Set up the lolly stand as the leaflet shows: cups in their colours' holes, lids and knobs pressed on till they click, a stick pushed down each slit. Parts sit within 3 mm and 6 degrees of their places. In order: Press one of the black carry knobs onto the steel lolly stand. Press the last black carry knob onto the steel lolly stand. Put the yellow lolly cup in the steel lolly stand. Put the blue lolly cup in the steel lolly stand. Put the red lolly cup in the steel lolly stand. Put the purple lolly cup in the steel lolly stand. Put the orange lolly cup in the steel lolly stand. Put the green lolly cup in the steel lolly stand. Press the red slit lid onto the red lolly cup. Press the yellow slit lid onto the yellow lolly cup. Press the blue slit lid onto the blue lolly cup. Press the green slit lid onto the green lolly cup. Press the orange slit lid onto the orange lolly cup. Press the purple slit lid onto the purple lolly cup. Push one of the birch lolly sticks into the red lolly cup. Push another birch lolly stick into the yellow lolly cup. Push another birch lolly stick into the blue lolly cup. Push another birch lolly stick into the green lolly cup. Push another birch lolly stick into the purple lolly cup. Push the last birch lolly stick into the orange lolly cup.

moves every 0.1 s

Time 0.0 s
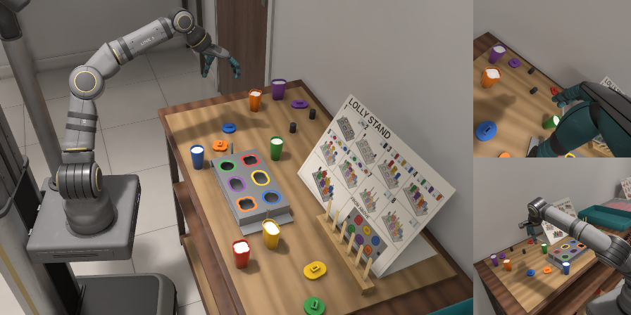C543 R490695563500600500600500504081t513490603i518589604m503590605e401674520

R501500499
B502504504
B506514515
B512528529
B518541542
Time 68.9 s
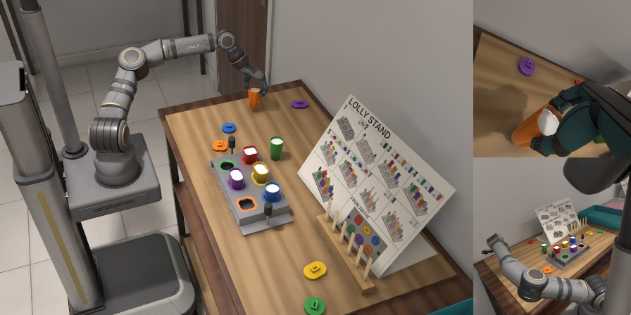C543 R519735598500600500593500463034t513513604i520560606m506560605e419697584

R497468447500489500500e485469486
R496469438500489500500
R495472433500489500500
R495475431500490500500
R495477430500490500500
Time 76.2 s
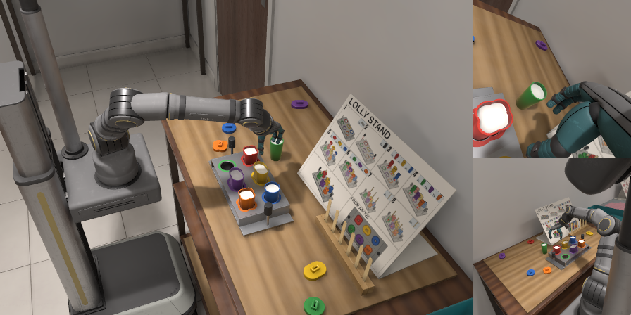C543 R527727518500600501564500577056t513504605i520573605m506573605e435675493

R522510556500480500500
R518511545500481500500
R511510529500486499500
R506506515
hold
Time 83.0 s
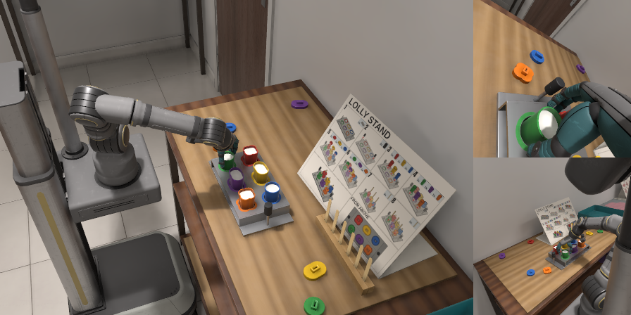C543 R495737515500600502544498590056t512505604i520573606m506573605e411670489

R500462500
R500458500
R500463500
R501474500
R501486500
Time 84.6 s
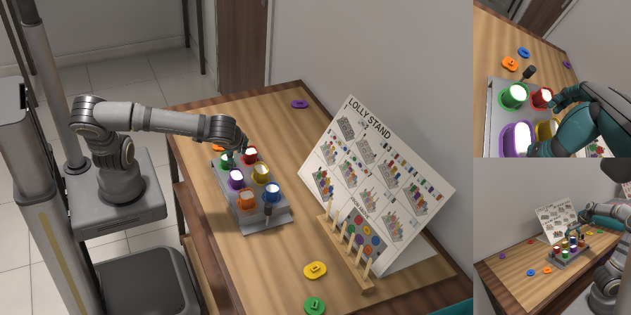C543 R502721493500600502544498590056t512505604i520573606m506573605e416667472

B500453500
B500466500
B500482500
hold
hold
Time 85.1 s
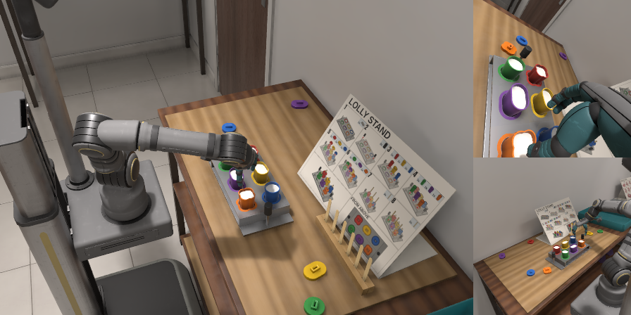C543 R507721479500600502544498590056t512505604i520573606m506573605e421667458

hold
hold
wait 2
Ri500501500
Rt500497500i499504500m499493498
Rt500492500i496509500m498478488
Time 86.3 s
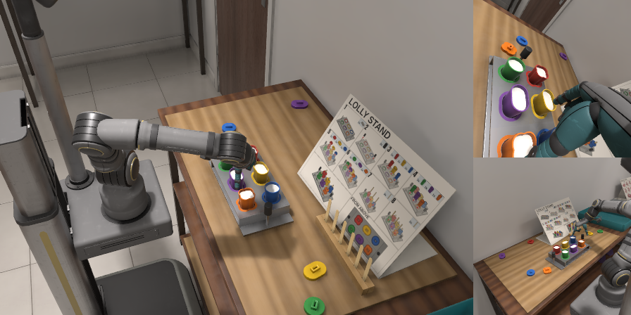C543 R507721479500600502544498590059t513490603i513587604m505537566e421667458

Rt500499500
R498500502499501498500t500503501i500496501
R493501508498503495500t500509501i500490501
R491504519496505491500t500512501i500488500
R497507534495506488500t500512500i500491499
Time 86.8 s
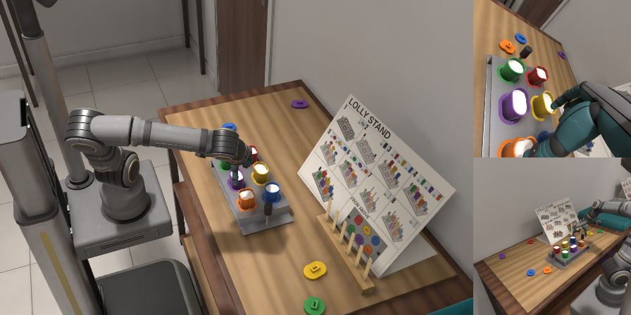C543 R506722483506600499547498588043t513500605i513575606m505536563e417666460

R509509546494507486500t500510499i500492499
R523510552494507487500t500511500i500489500
R534510553495506488500t500513500i500488500e520487531
R542510552496505490500t500504500i500497500
R544510547496504492500t500498500i500499500
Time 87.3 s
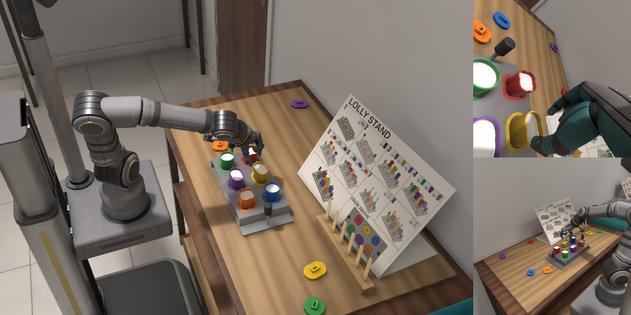C543 R517726503521597490554497584024t513513604i513564605m505536563e419662470

R540508538497503493500t500501500i500498500e532492545
R534504530497503494500t500504500e527497532
R530502524498502494500
R532502525498502495500t500502500i500498500
R540506530498503495500t500507499i500492499m500500498
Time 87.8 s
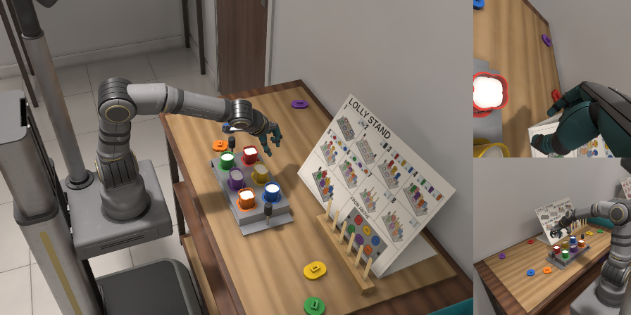C543 R531728514528595485556496582020t513516605i513561605m505536563e431660480

R548509537498503495500t500501500i500499500m500500499
R554511540497503494500t499501500i499502500m500500501
R555512541497503494500m500500501
R556512540496503494500i500502500
R556513539496503494500
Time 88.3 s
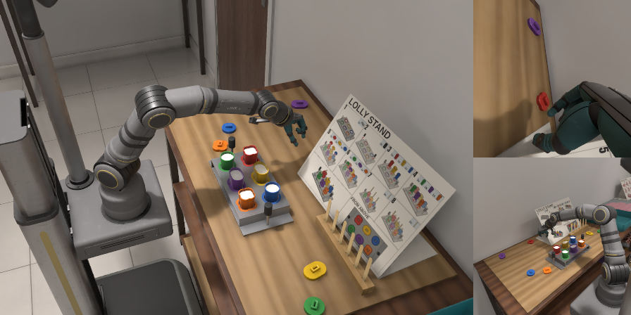C543 R553732530533592481560495580018t512518604i513561605m505536562e452668484

R556514538496503494500
R556515537497503494500
R556517536497503494500
R552520532497503494500
R544524527496503493500
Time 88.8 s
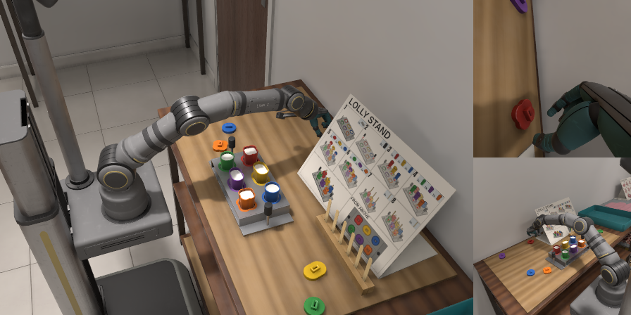C543 R575739544538589475562495578018t512518604i513561605m505536562e471686499

R532522519497503494500
R519515511
hold
hold
hold
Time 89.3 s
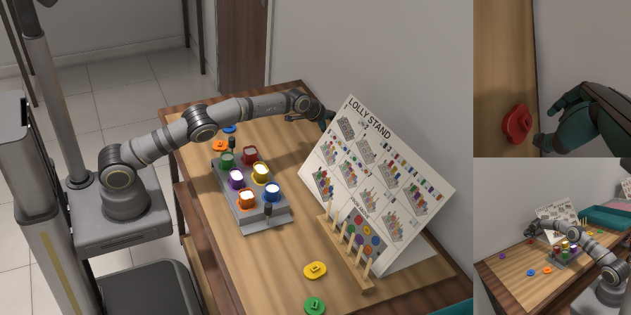C543 R582744548542587472564494577018t512518604i513561605m505536562e477698506

hold
hold
hold
R500499498
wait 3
R500507500t500502500i499499500
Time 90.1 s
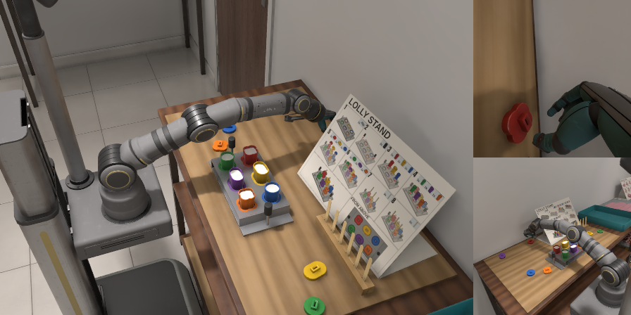C543 R582744547542587472564494577018t512518604i513561605m505536562e477698506

R500514501t500505500i499496500
R500519501499500500500i500496500
R500518500t500505500i500495500
R499514500t500504500i500495500
R500510499t500504500i500495500
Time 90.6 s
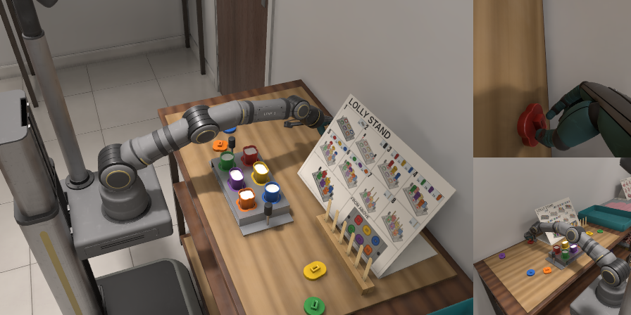C543 R582750548542586472564495577008t513525604i513555605m505536562e477699507

Rt500504500i500495500
Rt500504500i501495500
Rt501504500i501495500
Rt501505500i500499500
Rt501502499i500497499
R500498499t502506498i501493498m500500499
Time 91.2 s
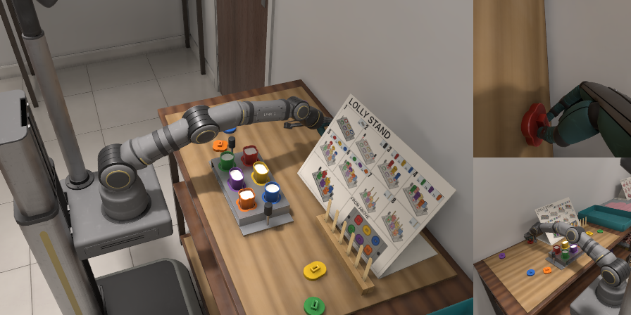C543 R582751548542586471564495577004t512528605i513552606m505536562e477700507

R497486498501502500500t502509497i502488496m500500497
R491470497501504500500t502511497i502488496
R478458492500507499500t501507498i501492498m500500497
R464455487500510500500t500505499i500496499m500500497
R451460480500512500500i501495498
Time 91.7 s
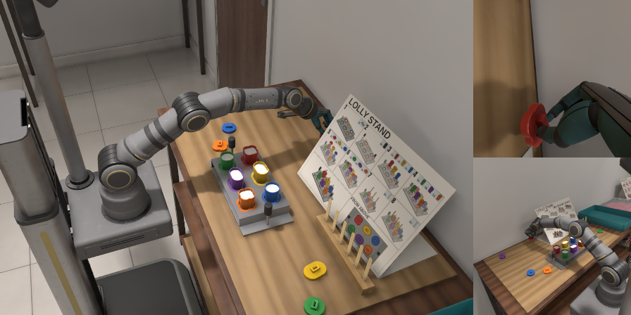C543 R576740546541586469568494573003t512528605i513550606m505537558e471688506

R444466477500512500500t500506498i501494498m500500497e447440492
R439473474500512500500t501508498i501493498
R437478474500512501500t501509497i501492497m500500497
R436482474500513501500t501510497i501491497
R436485474500513501500t502511496i502490496
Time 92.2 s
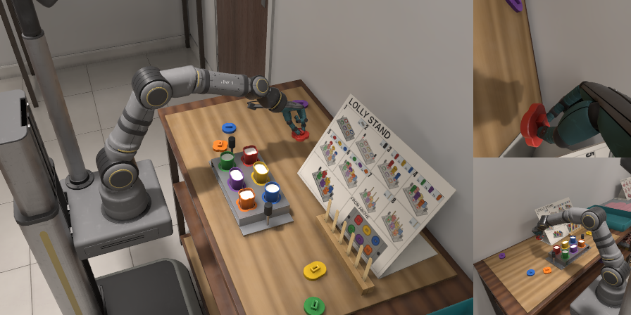C543 R549728535535586463581493559003t512528604i513550605m505537554e448667503

R435488474499513501500m500501498
R435491473499513501500t501511497
R435493473499513501500
R436496474500513501500
R444500478500514501500
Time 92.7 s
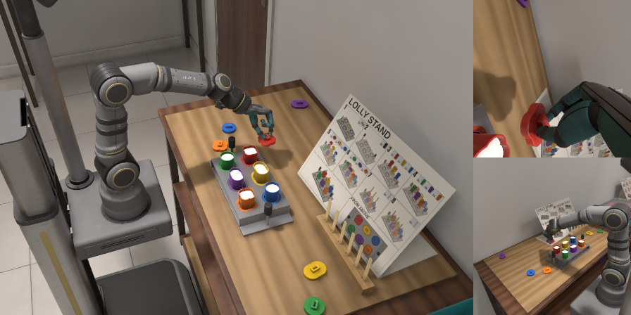C543 R522725525527586458590493543003t512528604i514550605m505538553e425659495

R455503482500513501500
R472504489499509501500
R486502494
hold
Rt502507497i501493498
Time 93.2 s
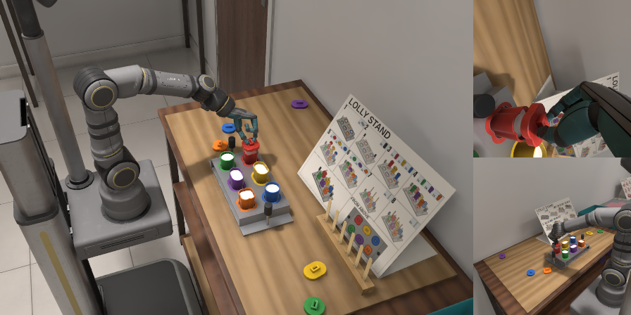C543 R512726521523586455594494534003t512528604i514550605m505538553e417658490

R501500500500501500500t501505498i500496499m500500501
R501500500m500500502
Rt501505499
Rm500500502
R501501499
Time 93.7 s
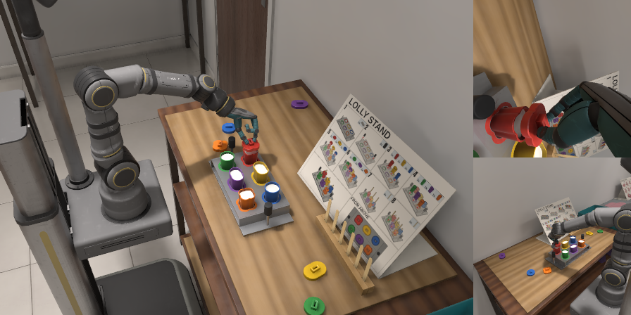C543 R512726521522586455594493534004t512528604i513551605m505538555e417658490

R500503499499501501500
R500506499
R500507500
R501507500
R501507500
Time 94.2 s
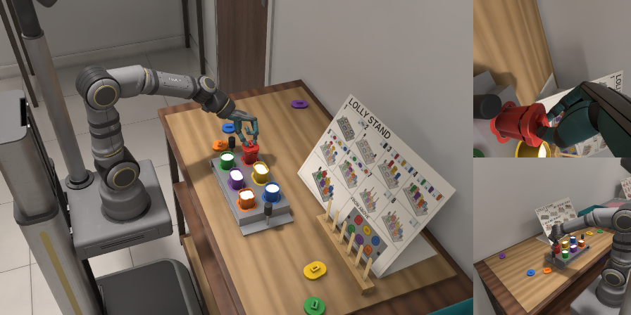C543 R512728521521586454594494533004t512528604i513551605m505538555e418658491

R501507499
R500507499
R500507499
R500507500
R501507500
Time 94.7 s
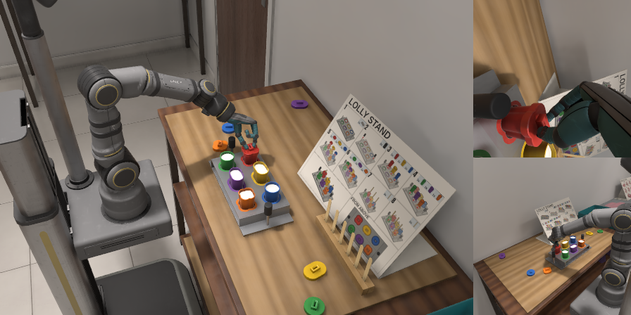C543 R512731521521586454594494533004t512528604i513551605m505538555e419658492

R501507500
R501507500
R501507499t501506498i501494498
R501507499t502507498i501493498
Rt503508498i501491498m500500499
R501507499t503509498m500500498
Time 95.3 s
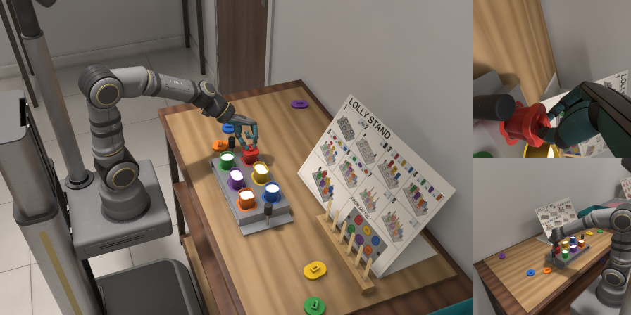C543 R512732521522586454594494533003t510529604i513551605m505538555e420658492

R502500499t504510497i502489496
Ri502489496
Rt503510497m500500499
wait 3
R501500499
R501499499
hold
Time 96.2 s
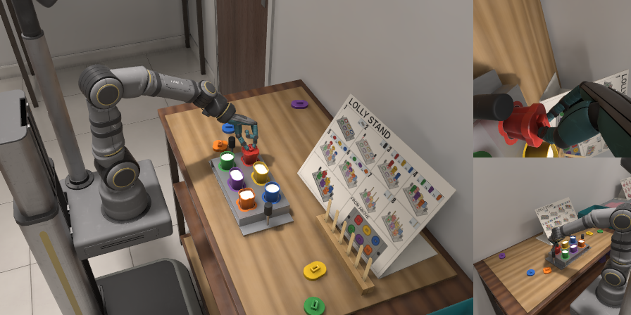C543 R512732521521586454594495533003t511528604i513550605m506538553e420658492

Rt501509497i501492497
Rt501506499i501495499
Rt501505499i501496499m500500501
Rm500500502
Rt500505499m500500503
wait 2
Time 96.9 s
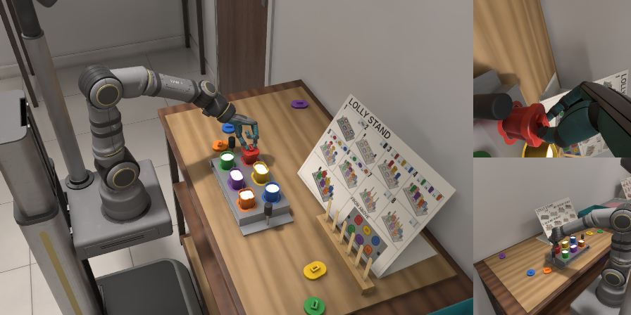C543 R512732521521586454594494533004t511528605i514551605m506537556e420658492

R501500500
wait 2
Rt500503499i500498499
Rt501500500i500499500
Rt500499500i500501500
Rt500498500i500502500
Rt500498500i500502500
Rt500497500i500503500
Rt501495500i500504500m500500502
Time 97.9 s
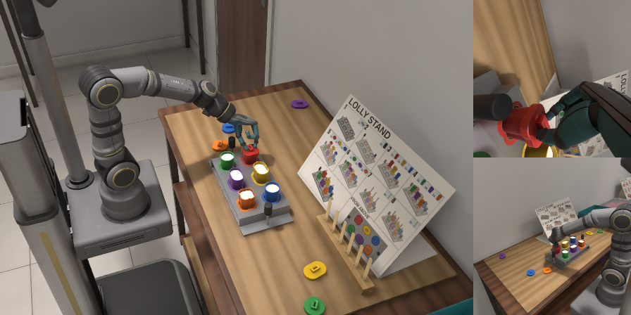C543 R512732521521586454594494533007t511525605i514553606m506538556e420658492

Rt501496500i499504500m500501503
Rm500500502
Rt501499500m500500502
R500495500t502499500
R500484500m500500502
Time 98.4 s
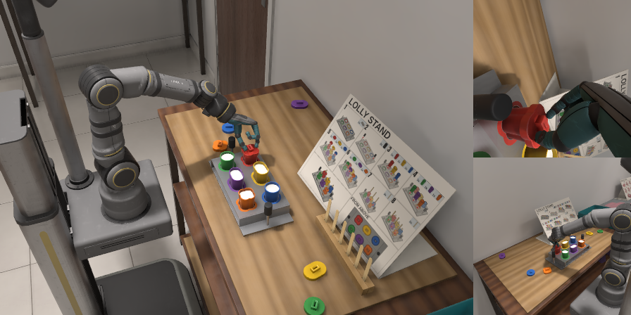C543 R512732521521586454594495533013t512522605i513557606m506538559e420658492

R500475500
R501472500
R501477500m500500501
R501486499t499500500
hold
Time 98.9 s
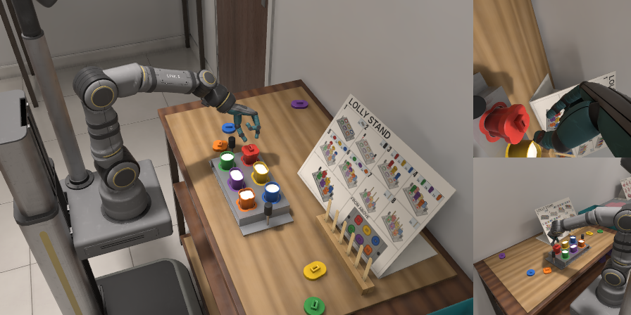C543 R512722521521586454594494533014t513521605i513557606m506538561e417658490

Rm500499501
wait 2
Ri500501500m499500501
Rt500493501i500509501m499501510
Rt500482501i501520501m498511528
Rt500473500i504526500m498536540
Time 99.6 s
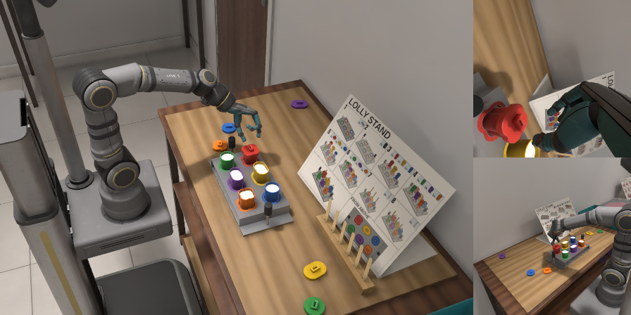C543 R512722521521586454594494533026t512514606i513567607m505538574e417658490

Rt500475498i506521498m499548532
Ri506513497m502538514
Rm502523501
Rm502510499
hold
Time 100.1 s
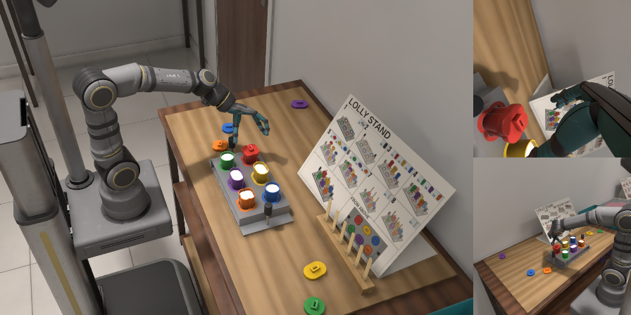C543 R512722521521586454594494533081t512490603i520586605m505588605e417658490

hold
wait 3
R503499494502505501500t500509501i500497500m500495500
R507499487504511502500t500515501i500491500m500489500
R513499473506517502500t500515501i500491500m500488500
R519500461507520502500t500512500m500488500
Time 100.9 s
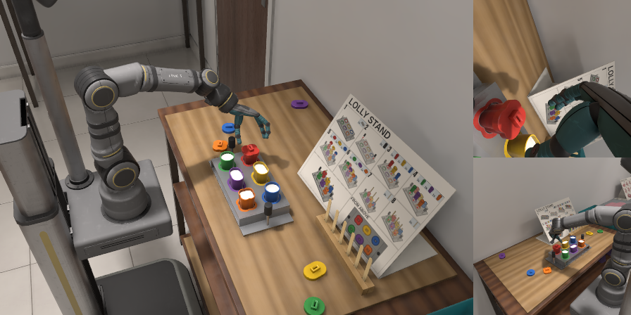C543 R514722518516588455597495524063t512503604i519577606m506580605e418658490

R523501449508522502500t500513500i501493499m500488500
R526501442509523502500t500513500i501491499m500488500
R527501438509523502500t500506500i500490500m500488500
R528501435509523501500t500503500i500490500m500495500
R528502433509523500500t500503500i500495500m500495500
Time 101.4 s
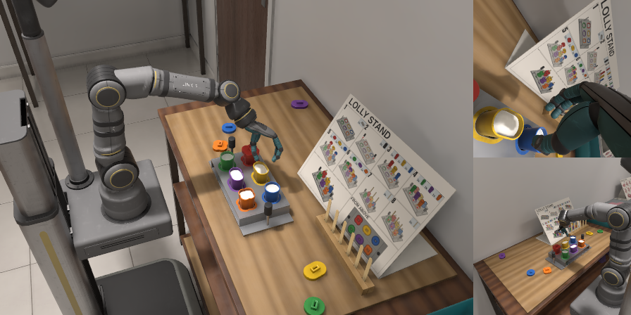C543 R522722498501593463600497495037t512516605i520566605m506564605e424658492

R528504432509523499500t500499500i500499500m500499500
R528505432508522498500t501504499i500498499m500496499
R528506432508522498500t500501500i500498500m500499500
R528507433508522497500t500503500m500499500
R528508433508522496500t500506499i500497500m500497500
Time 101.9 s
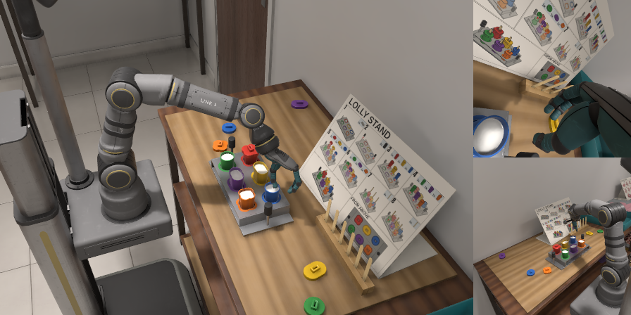C543 R534725467492597477592498460030t513519604i520561605m506561605e436661492

R528510433508522496500t500499500i500499500m500500501
R527512433507523495500t500498500m500501500
R526515436507523495500i500501500
R525518438507523494500
R524523442507522494500
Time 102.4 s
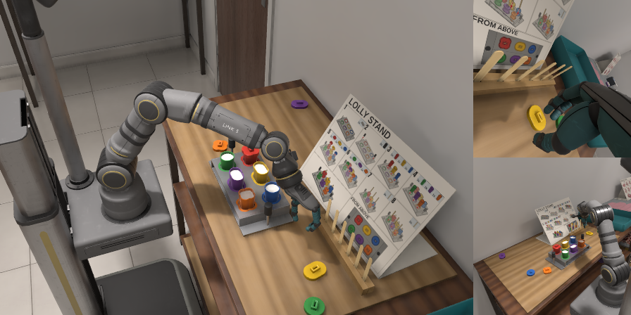C543 R544730441493599491574499432029t513518604i520560605m506561605e454669488

R521527447506522494500
R516532459505520494500
R511533471504518494500
R507525485
R503514493501506497500
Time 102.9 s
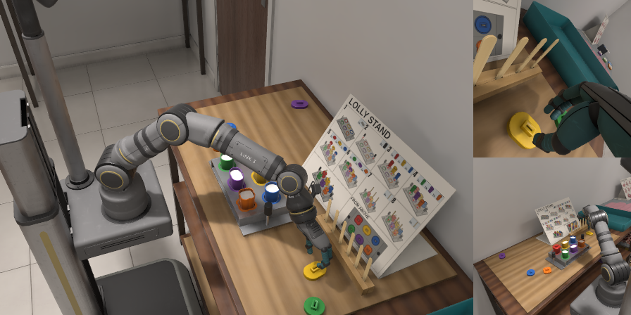C543 R551742425499600500553500415030t513518604i520560605m506561605e466680481

hold
R500501500
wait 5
R500499501
hold
hold
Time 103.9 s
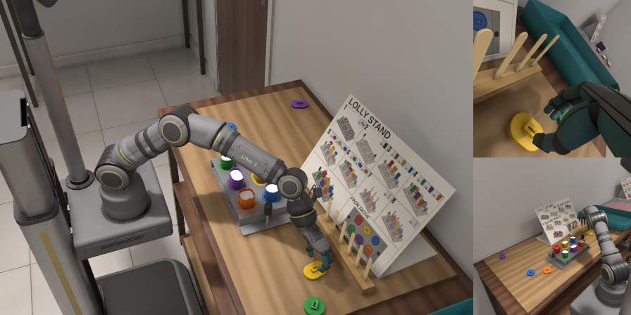C543 R551743424500600500551500414030t513518604i520560605m506561605e467681481

R500508501t500505500i500495500m500495500
R501515501
R501521501i500495500m500495500
R501520500t500504500i500495500m500495500
R501515500i500495500m500495500
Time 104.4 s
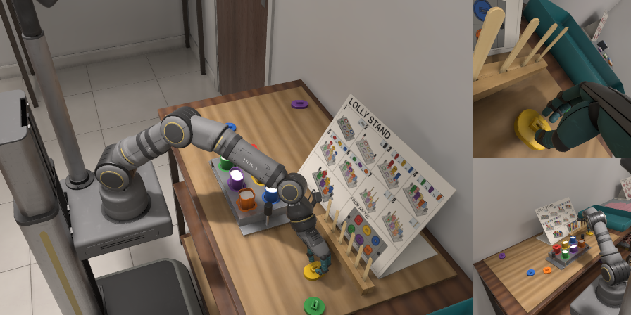C543 R551748425500600500551500414019t513523604i520554605m506555605e468682482

R500510500t500503500i500495500m500495500
Rt500504500i500495500m500495500
Rt500504500i500495500m500495500
R500501500t500502500i500499500m500499500
Rt501508497i499497498m499497498
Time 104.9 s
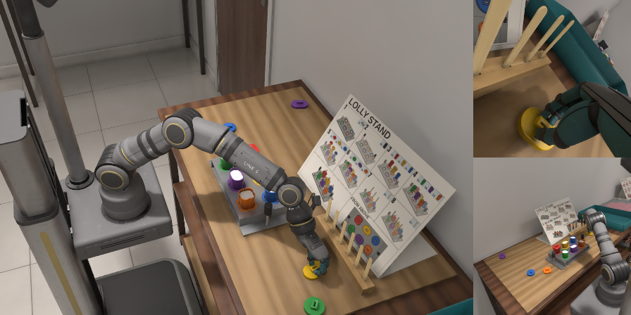C543 R551751425500600500551500414011t513526605i520549606m506550606e469683482

Rt501514495i498494497m499495497
R500499501501499500500t502516494i498493497m499494496
R499486503501496500500i499492498m500493497
R497472507500492500500
R493462517500486500500t501514495i499491497
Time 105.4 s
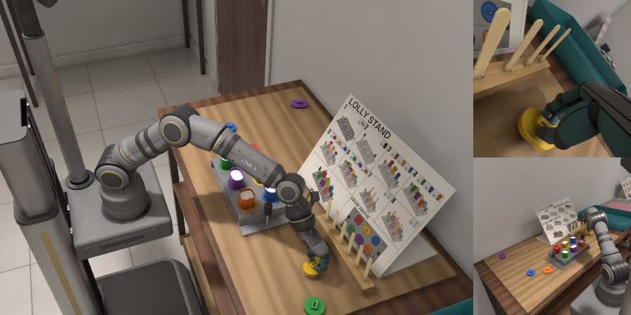C543 R551746426500600500556500417009t513528604i521549606m506550605e467681481

R488459527500480500500
R484463537500477500500
R482467543500476501500
R480472548500476501500
R479476550500476501500
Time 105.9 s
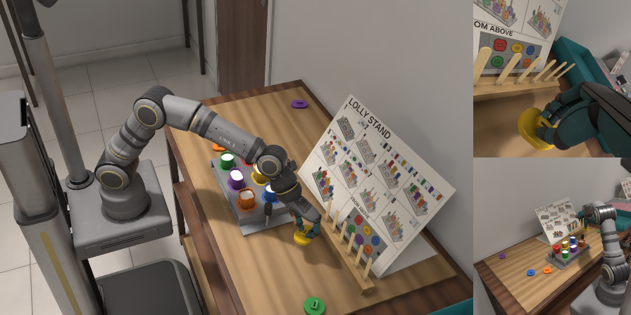C543 R544732442500600500579500439009t513527604i521548605m506549605e453668484

R478479552500476500500
R477481553500476500500
R477484554500476500500
R477486555500476501500
R477488555501475501500
